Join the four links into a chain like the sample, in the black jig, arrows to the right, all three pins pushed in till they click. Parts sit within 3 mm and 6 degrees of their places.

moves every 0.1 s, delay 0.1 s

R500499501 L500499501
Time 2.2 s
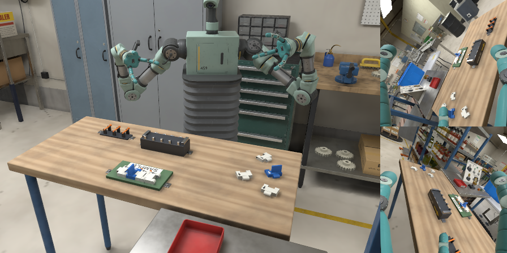C525 R440599622563510423422501437142t500418647i571541647m429541647e409657695 L581579597415512449456537582142t500582647i571459647m429459647e644640638

B502502500
B506508500
B512517500
B518525500
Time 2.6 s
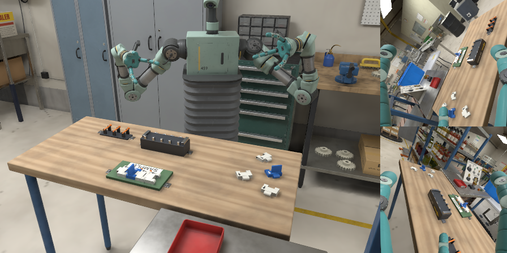C525 R442600620563510423423502437142t500418647i571541647m429541647e412657692 L583578595415512449456537582142t500582647i571459647m429459647e648640636

L507501498 B523533500
B528540499
B532545499
B535549500
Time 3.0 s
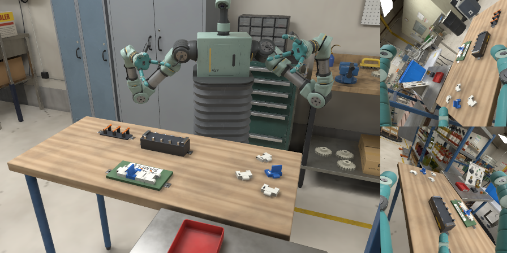C525 R458599610563510423422501437142t500418647i571541647m429541647e424657684 L599579585415512449456537582142t500582647i571459647m429459647e660640628

B538552500
B539555499
B540556499
B539555500
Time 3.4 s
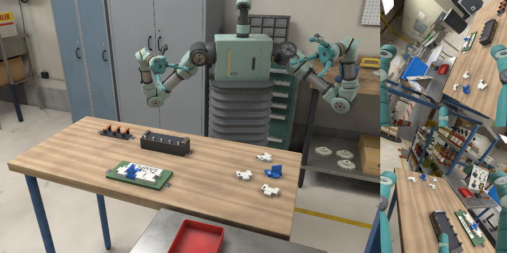C525 R481600593563510423422502437142t500418647i571541647m429541647e447657669 L622579568414512450457537582142t500582647i571459647m429459647e682639612

B538552500
B535549499
B532545499
B528539500
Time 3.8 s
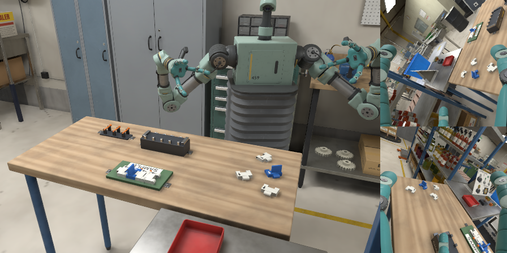C525 R504599578563510423422501437142t500418647i571541647m429541647e470657653 L645579552414512450457537582142t500582647i571459647m429459647e705639596

B523532500
B518525500
B512518500
B506509500
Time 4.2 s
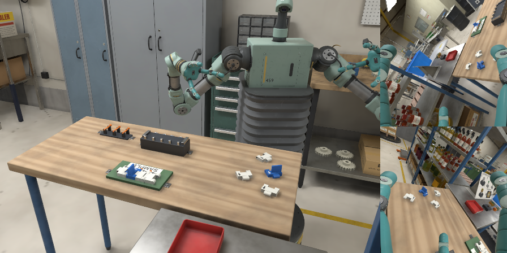C525 R517599568563510423422501437142t500418647i571541647m429541647e485657643 L658579543414511450457537582142t500582647i571459647m429459647e720639585

hold
hold
hold
hold
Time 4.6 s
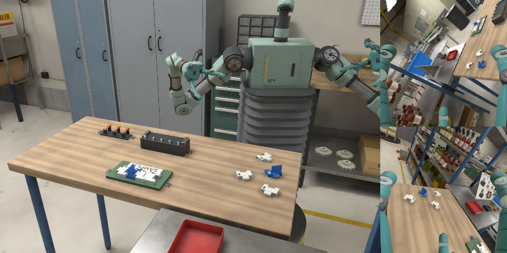C525 R517599568563510423422502437142t500418647i571541647m429541647e487657642 L658579543414512450457537582142t500582647i571459647m429459647e722639584

hold
hold
hold
hold
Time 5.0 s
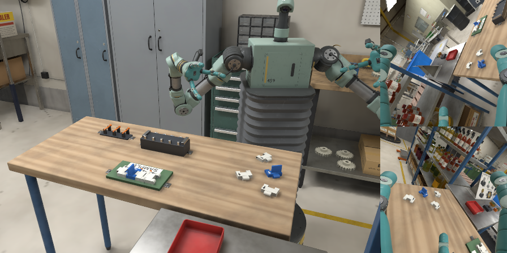C525 R518599568563510423422502437142t500418647i571541647m429541647e487657641 L659579543414512450457537582142t500582647i571459647m429459647e722639584

hold
hold
hold
hold
hold
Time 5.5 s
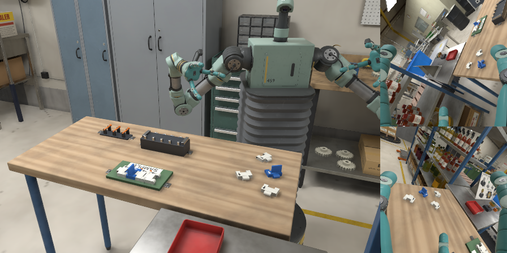C525 R518599568563510423422502437142t500418647i571541647m429541647e487657641 L659579543414512450457537582142t500582647i571459647m429459647e722639584

R500499500
R499499498500500499500
R499499495501499498500
R498500492501499497500e499502490
R498500489501499496500e499503487
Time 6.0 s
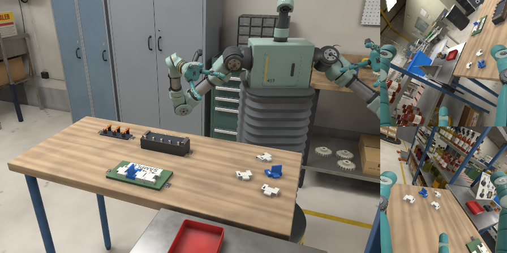C525 R518599567563510423423503437142t500418647i571541647m429541647e487657641 L659579543414512450457537582142t500582647i571459647m429459647e722639584

R498501485502499495500e500504484
R497501482503499494500e499503482
R498502479503498493500e499502480
R499503476504498493500e499503477
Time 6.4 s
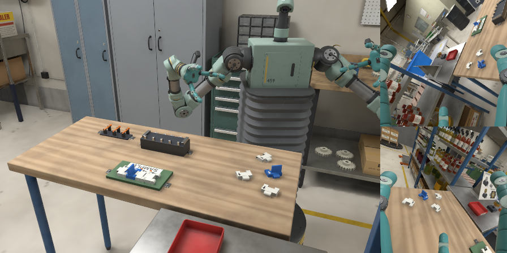C525 R517600561565508424424509436142t500418647i571541647m429541647e487658636 L659579543414512450457537582142t500582647i571459647m429459647e722639584

R500504473504497493500e500502475
R502504470505497492500e500502471
R506504467506496492500e501502468
R510505465507495492500e502502465
